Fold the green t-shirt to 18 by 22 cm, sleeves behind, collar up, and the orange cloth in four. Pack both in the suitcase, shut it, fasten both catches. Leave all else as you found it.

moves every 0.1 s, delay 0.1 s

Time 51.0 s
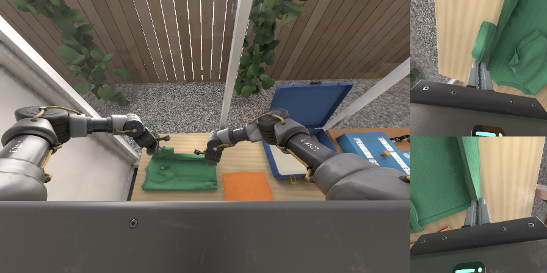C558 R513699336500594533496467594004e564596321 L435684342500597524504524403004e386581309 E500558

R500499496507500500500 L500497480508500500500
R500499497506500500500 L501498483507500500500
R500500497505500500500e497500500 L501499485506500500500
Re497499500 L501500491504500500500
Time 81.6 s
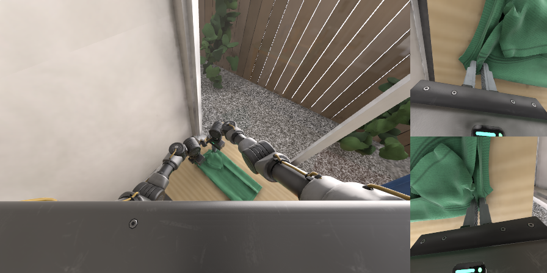C558 R518708354497600493426503567006e554618302 L493708330511599498574490433012e451638268 E500558

L503502498499500499494
L501502499499500499495
hold
hold
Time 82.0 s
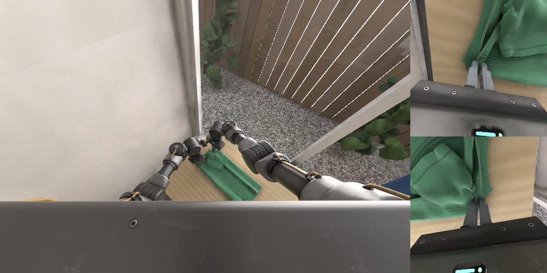C558 R518708354497600493426503567006e554618303 L493708330512599497574489434006e451638268 E500558

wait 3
Re500497502
Re499491509
Re498485514
Re496482517
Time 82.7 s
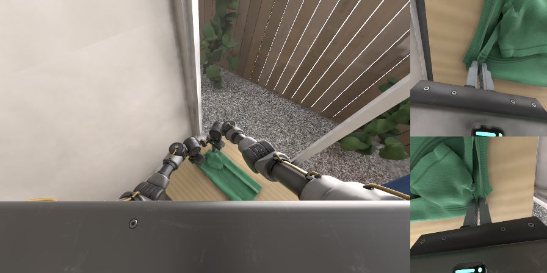C558 R518708354498600493426503567006e553615305 L493708330512599497574489434006e451637269 E500558

Re492481516
Re489481515
R502500499e491485511 L501500499501500500500
R502496499500500500500 L502495498502501500500
